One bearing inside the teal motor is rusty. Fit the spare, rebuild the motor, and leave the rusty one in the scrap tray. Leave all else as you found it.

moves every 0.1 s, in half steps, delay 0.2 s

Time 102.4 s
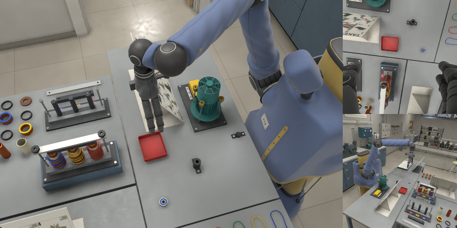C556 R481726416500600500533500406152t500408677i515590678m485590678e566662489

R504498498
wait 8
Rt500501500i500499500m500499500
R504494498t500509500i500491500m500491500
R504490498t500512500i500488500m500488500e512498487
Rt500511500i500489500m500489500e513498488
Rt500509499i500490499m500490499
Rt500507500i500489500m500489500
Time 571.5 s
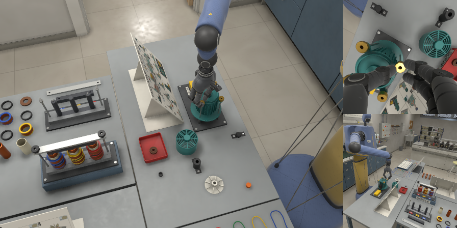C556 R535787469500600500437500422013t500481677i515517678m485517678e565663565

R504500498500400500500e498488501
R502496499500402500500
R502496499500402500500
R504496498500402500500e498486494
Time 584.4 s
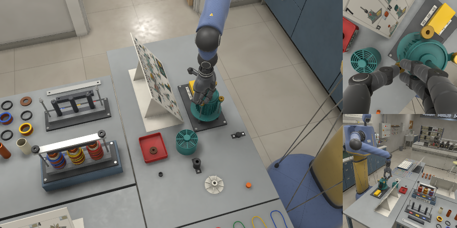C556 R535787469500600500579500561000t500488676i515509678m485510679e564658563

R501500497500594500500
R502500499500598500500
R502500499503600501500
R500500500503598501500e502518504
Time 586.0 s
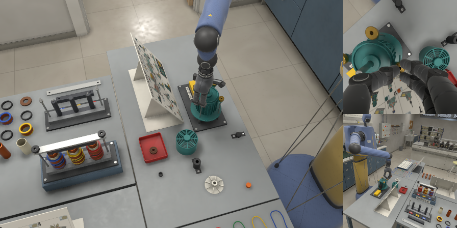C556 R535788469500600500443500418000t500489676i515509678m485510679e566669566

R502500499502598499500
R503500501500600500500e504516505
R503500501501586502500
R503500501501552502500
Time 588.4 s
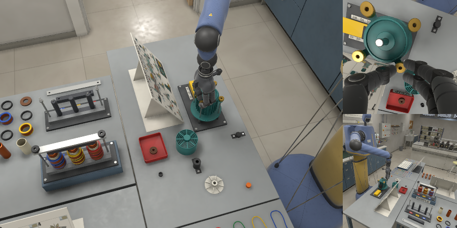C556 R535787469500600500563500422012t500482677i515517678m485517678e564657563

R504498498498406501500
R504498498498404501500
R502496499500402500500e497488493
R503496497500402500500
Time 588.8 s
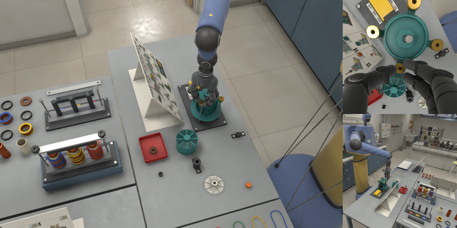C556 R535787469500600500598500480012t500482677i515517678m485517678e564656563

R503498497500400500500e496484491
R504498498500400500500
R502496499500402500500e498482494
R502496499498402501500
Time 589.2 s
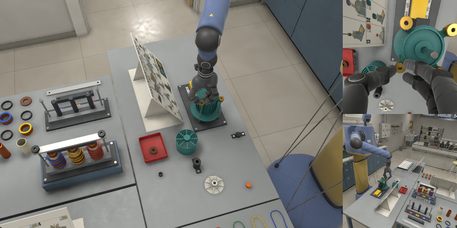C556 R535787469500600500587500549012t500482677i515517678m485517678e563653561

R504496498498402501500e499482492
R504498498500400500500
R502496499500400500500
R504498498500402500500e497484493
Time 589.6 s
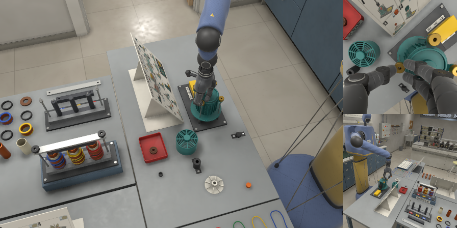C556 R535787469500600500533500594012t500482677i515517678m485517678e563648559

R504498498500400500500
R502498499500402500500
R502500499500402500500e497482488
R504498498498406501500
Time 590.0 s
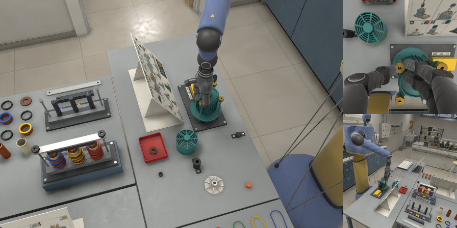C556 R535788469500600500463500593012t500482677i515517678m485517678e562644557

R503496497500436500500
hold
R502498499500496500500
R502498499
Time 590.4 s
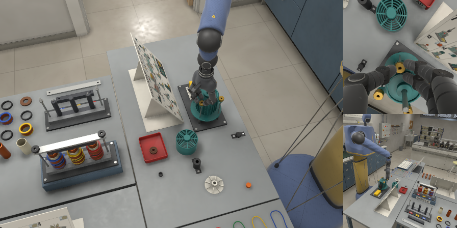C556 R535788469500600500425500566012t500482677i515517678m485517678e562641555

hold
Rt500503500i500497500m500496500
Rt500505500i500495500m500495500
Rt500505500m500495500e501518508
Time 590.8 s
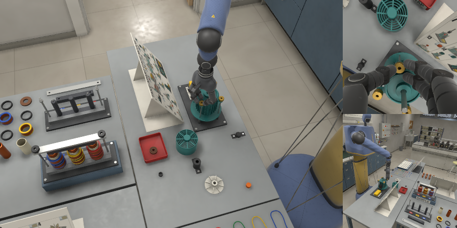C556 R535788469500600500425500566012t500482677i515516678m485516678e562641555

R502498499500502500500t500505500i500495500m500494500e503528518
R503500501500506500500t500505500i500495500m500494500e503530514
R502498499500518500500t500505500i500495500e503520512
R504500498500536500500t500502499i500499499m500498499
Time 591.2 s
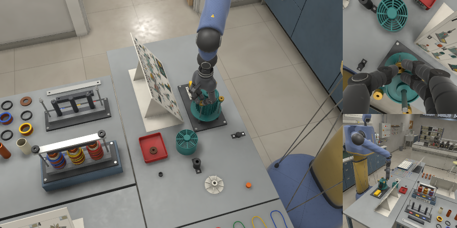C556 R535787469500600500426500568001t500487677i515510678m485510679e562645557

R504502498501562502500t500505497i500496498m500495497
R504502498503584501500t500509495i500494497m500492496
R504500498502596499500t500512494i500491496m500490495e502522506
R502500499500600500500
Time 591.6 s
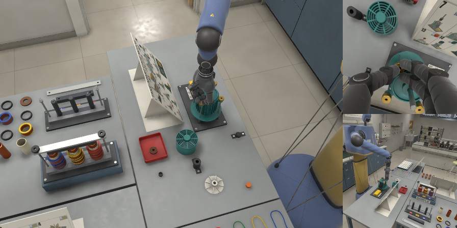C556 R535788469500600500459500591000t500488676i515509678m485510678e563649559

R502500499501602502500
R502500499501600502500e502520510
R501500497500600500500
R501500497502600499500
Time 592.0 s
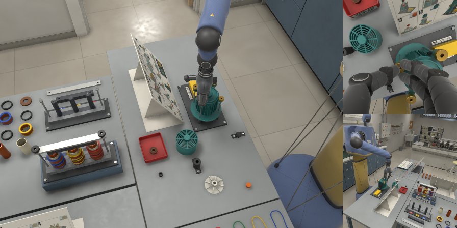C556 R535788469500600500530500596000t500488676i515509678m485510678e564653561

R502500499502602499500e503520507
R502500499501600502500
R502500499501600502500
R502500499500598500500
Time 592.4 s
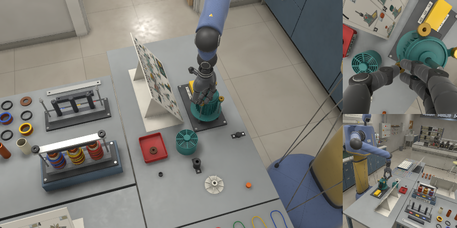C556 R535788469500600500585500552000t500489676i515509678m485510678e564656562

R500500500500596500500
R500500500502594499500
R502500499503596501500
R502500499503600501500
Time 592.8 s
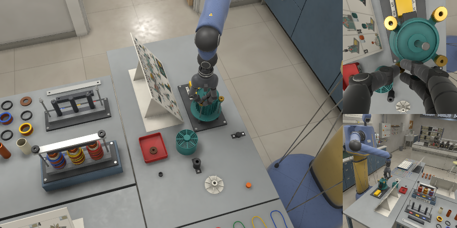C556 R535788469500600500599500487000t500489676i515510678m485511678e565661564

R502498499501600502500
R499498498500600500500e497486499
R498498496500600500500
R500496496501600502500
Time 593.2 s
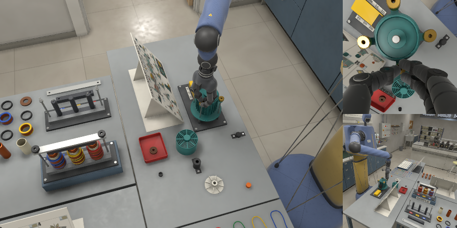C556 R535788469500600500566500425000t500491675i515506677m485513679e565663565

R498496494501602502500e502516504
R496496495500602500500
R498498496500602500500
R503498497500600500500i500498499e506518509
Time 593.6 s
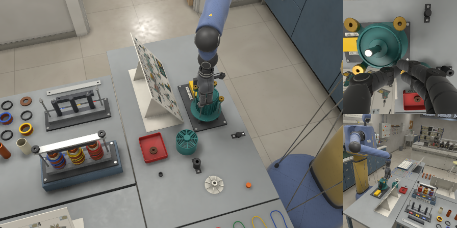C556 R535788469500600500501500400000t500491675i515503675m485510678e565664565

R506498498501600502500
R505496496501600502500t500509496e504516505
R504498494500600500500
R501498493500600500500e502512504
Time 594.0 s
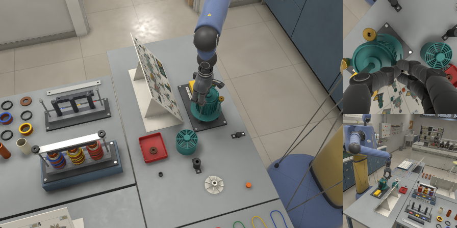C556 R535788470500600500435500424000t500491675i515503675m485504675e566667566

R501500493500600500500t500506498i500499500m500498500
R501498493499598503500t500502499i500502501m500501501
R499500492499568503500t500501500i500503501m500502501
R500500494498530501500e503504503
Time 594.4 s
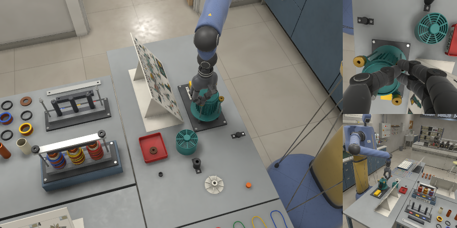C556 R535787470500600500401500485000t500491675i515504676m485504676e567670566

Rm500501500
hold
R503502497501500502500
R501500497501498502500t500501499i500502500m500502500e501498502
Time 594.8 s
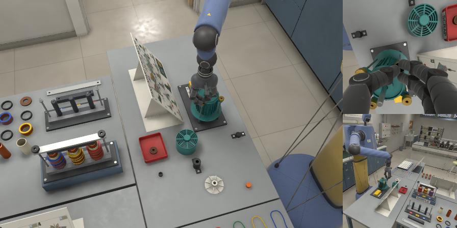C556 R535787469501600500400501499000t500490676i515507676m485506677e567670566

R501500497501496502500t500497500i500506501m500506501e497484497
R501500497498484501500t500493501i500509502m500510502e497472497
R503498497498468501500t500493502i500509502m500509502
R504496498500440500500t500494501i500510502
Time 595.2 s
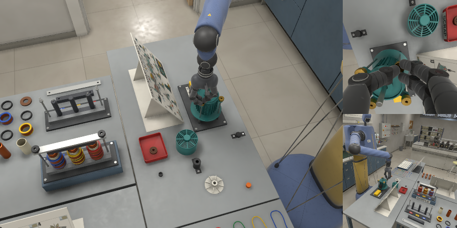C556 R535788469500600500400500494000t500487675i515509676m485511677e566667566

R504496498501414502500i500508502m500503500e496486495
R502494499500402500500t500499500i500502501
R504494498500398500500i500499500
R504496498500400500500e497484499
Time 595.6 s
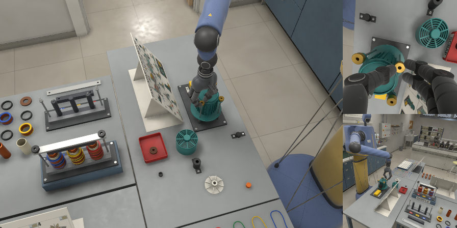C556 R535788469500600500418500442013t500481677i515518678m485516678e565664565

R504498498500400500500
R501496497500398500500
R501498497500398500500e498488494
R501496497500398500500
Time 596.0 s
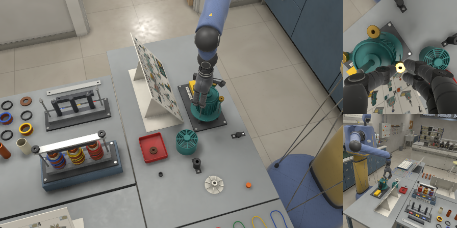C556 R535787469500600500478500402013t500482677i515517678m485517678e565661564

R504496498500400500500e498486494
R504496498500404500500
R504500498500408500500
R504502498500408500500
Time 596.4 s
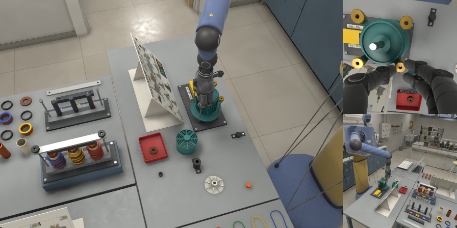C556 R535787469500600500548500412013t500482677i515517678m485517678e564657563

R502498499500404500500
R504500498500410500500
R502498499500444500500
hold
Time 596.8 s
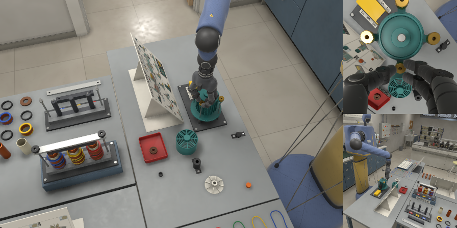C556 R535788469500600500592500462013t500482677i515517678m485517678e564656562

R502496499500496500500
hold
hold
R503496497t500505500i500495500m500495500
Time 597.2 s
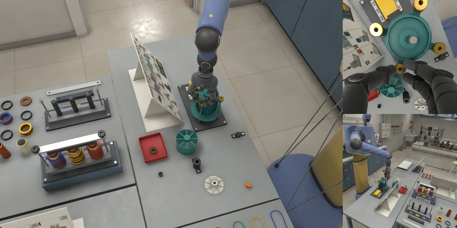C556 R535788469500600500596500471013t500482677i515517678m485517678e564655562

R505496496500502500500
R505496496500504500500t500505500i500495500m500495500
R504498498500508500500t500505500i500494500m500495500
R504498498500520500500t500506500i500495500m500495500
R504498498500536500500t500502499i500499499m500499499
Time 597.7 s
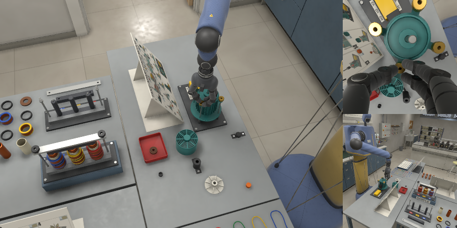C556 R535788469500600500595500469003t500486677i515512678m485512678e564656562

R504500498500564500500t500505497i500497498m500497498e503512507
R504500498500588500500t500508496i500493497m500493497
R501500497500600500500t500512495i500491496m500489496
R501498497501604502500
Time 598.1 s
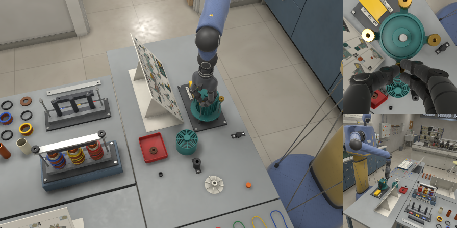C556 R535788469500600500579500439000t500489676i515509678m485512678e564657563

R500498496501602502500
R500498494500602500500
R500498496500604500500e501510502
R505498496500602500500
